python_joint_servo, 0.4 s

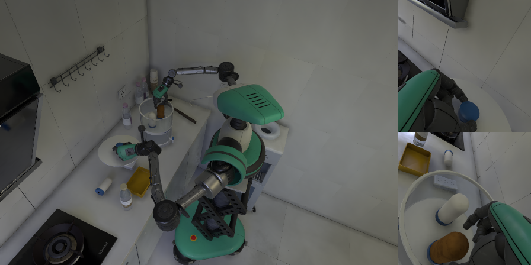R joints 104 65 -110 87 123 -55 -49, 517 -287 262, -2 0 -100, 50 87 -1, 39, tips 15 10 124, 15 83 126, 7 44 74, -10 40 66, -22 39 59. L joints 73 63 -77 127 -159 69 -37, 543 167 345, 63 -52 -58, -64 -77 -1, 18, tips 13 -24 124, 15 -69 125, 6 -45 63, -10 -43 56, -22 -42 51. Torso joints 359. Base. Camera 19 872 1366, 13 -67 -73, -95 -29 11
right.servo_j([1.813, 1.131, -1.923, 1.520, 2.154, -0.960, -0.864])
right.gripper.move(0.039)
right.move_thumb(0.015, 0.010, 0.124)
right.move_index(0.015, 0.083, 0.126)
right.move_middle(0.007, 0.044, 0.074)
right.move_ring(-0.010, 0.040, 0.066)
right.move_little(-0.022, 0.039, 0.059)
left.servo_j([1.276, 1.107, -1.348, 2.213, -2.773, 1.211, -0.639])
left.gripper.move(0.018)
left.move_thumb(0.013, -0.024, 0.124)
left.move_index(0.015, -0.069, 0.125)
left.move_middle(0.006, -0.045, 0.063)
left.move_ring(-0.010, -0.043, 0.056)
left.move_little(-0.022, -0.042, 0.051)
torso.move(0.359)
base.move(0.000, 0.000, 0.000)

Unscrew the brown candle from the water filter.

right.servo_j([1.991, 1.218, -2.112, 1.828, 1.493, -0.753, 0.292])
right.move_index(0.015, 0.084, 0.126)
right.move_middle(0.007, 0.043, 0.074)
right.move_little(-0.021, 0.040, 0.059)
left.servo_j([1.272, 1.106, -1.351, 2.211, -2.779, 1.209, -0.636])
left.gripper.move(0.002)
left.move_thumb(0.015, -0.041, 0.120)
left.move_index(0.017, -0.052, 0.120)
left.move_ring(-0.010, -0.044, 0.055)
left.move_little(-0.021, -0.041, 0.051)
torso.move(0.362)
